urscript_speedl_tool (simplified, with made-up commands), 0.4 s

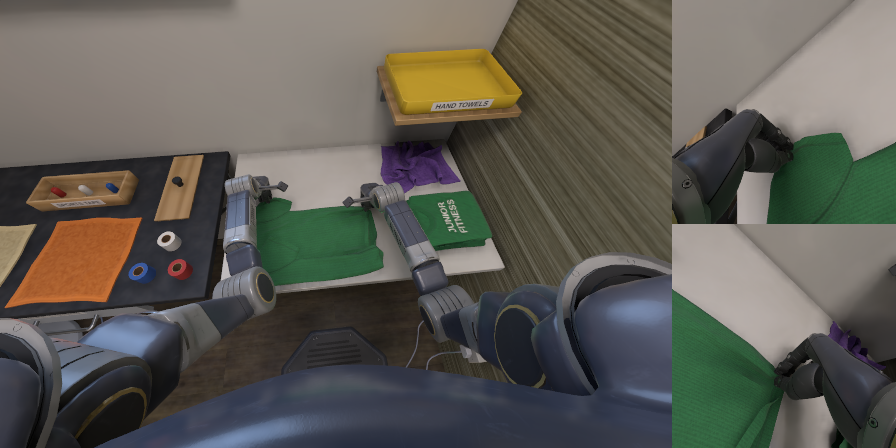R 106 720 485, 0 100 0, -15 0 99, 0, tips 15 39 124, 22 51 126, 6 51 126, -13 47 121, -27 49 109. L -250 720 519, 0 100 0, 11 0 -99, 0, tips 15 -42 125, 23 -53 126, 3 -48 126, -13 -47 122, -28 -49 110. Base. Head -6 60. Camera 1536, 0 87 50, 100 0 0

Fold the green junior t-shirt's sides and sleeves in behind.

right: speedl(in_tool([0.000, 0.000, -0.017, -0.07, 0.01, 0.11]), a=5)
right: rq_move(255)
right: set_thumb([0.000, 0.000, 0.000])
right: set_index([0.000, 0.000, 0.000])
right: set_middle([0.000, 0.000, 0.000])
right: set_ring([0.000, 0.000, 0.000])
right: set_little([0.000, 0.000, 0.000])
left: speedl(in_tool([0.002, 0.007, -0.051, 0.07, 0.01, -0.01]), a=5)
left: rq_move(253)
left: set_thumb([0.000, 0.000, 0.000])
left: set_index([0.000, 0.000, 0.000])
left: set_middle([0.000, 0.000, 0.000])
left: set_ring([0.000, 0.000, 0.000])
left: set_little([0.000, 0.000, 0.000])
set_base([0.000, 0.000, 0.000])
set_head([0.00, 0.00])
